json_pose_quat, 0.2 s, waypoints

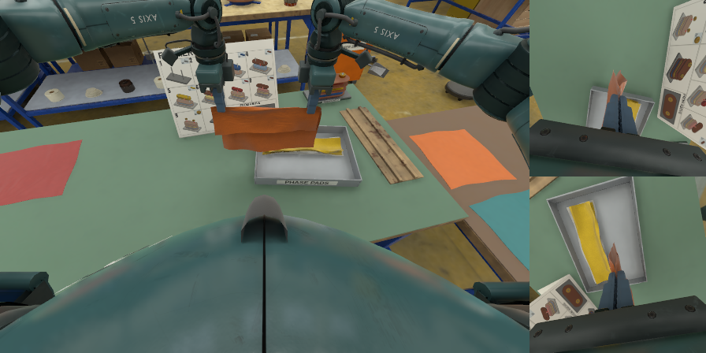R 553 -124 1088, 0 0 -100, -100 3 -1, 2. L 561 114 1088, 0 0 -100, 100 -3 0, 2. Base. Head 0 55. Camera 102 -1 1419, 57 0 -82, 0 -100 0
{"right": {"position": [0.553, -0.124, 1.088], "rotation": [0.001, -0.696, 0.718, -0.003], "gripper": 0.002}, "left": {"position": [0.561, 0.114, 1.088], "rotation": [0.001, 0.719, 0.695, 0.000], "gripper": 0.002}, "base": [0.000, 0.000, 0.000], "head": [-0.002, 0.962]}

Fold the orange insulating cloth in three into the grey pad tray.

{"right": {"rotation": [0.000, -0.696, 0.718, -0.004], "gripper": 0.003}, "left": {"position": [0.560, 0.115, 1.088], "gripper": 0.003}, "base": [0.006, -0.028, -0.011], "head": [0.000, 0.961]}
